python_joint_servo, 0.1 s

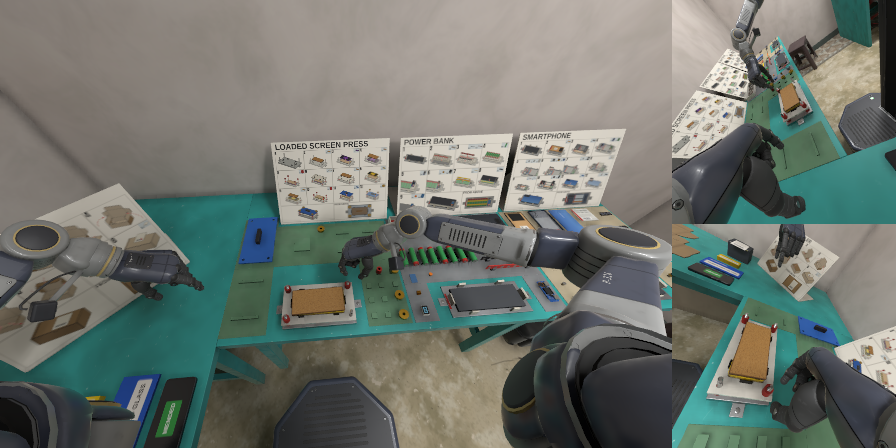R joints 50 77 -107 97 104 -44 -32, 414 -81 93, -16 7 -98, 32 95 1, 16, tips 15 26 124, 15 69 125, 6 43 74, -10 41 65, -21 39 58. L joints 90 79 -92 96 116 -80 -78, 363 341 169, 1 -1 -100, -17 99 -1, 51, tips 15 -2 124, 15 -92 126, 6 -44 74, -10 -40 66, -21 -39 59. Torso joints 611. Base. Camera 110 -5 667, 65 -6 -76, -8 -100 0
right.servo_j([0.868, 1.345, -1.876, 1.689, 1.808, -0.775, -0.561])
right.gripper.move(0.016)
right.move_thumb(0.015, 0.026, 0.124)
right.move_index(0.015, 0.069, 0.125)
right.move_middle(0.006, 0.043, 0.074)
right.move_ring(-0.010, 0.041, 0.065)
right.move_little(-0.021, 0.039, 0.058)
left.servo_j([1.575, 1.387, -1.599, 1.670, 2.020, -1.395, -1.363])
left.gripper.move(0.051)
left.move_thumb(0.015, -0.002, 0.124)
left.move_index(0.015, -0.092, 0.126)
left.move_middle(0.006, -0.044, 0.074)
left.move_ring(-0.010, -0.040, 0.066)
left.move_little(-0.021, -0.039, 0.059)
torso.move(0.611)
base.move(0.000, 0.000, 0.000)

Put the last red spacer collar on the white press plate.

right.servo_j([0.859, 1.335, -1.825, 1.576, 1.941, -0.926, -0.822])
right.move_thumb(0.015, 0.025, 0.124)
right.move_middle(0.006, 0.043, 0.075)
right.move_ring(-0.010, 0.040, 0.065)
right.move_little(-0.021, 0.039, 0.060)
left.servo_j([1.574, 1.390, -1.597, 1.671, 2.022, -1.397, -1.361])
left.move_thumb(0.015, -0.001, 0.124)
left.move_ring(-0.010, -0.040, 0.065)
left.move_little(-0.022, -0.040, 0.059)
torso.move(0.610)
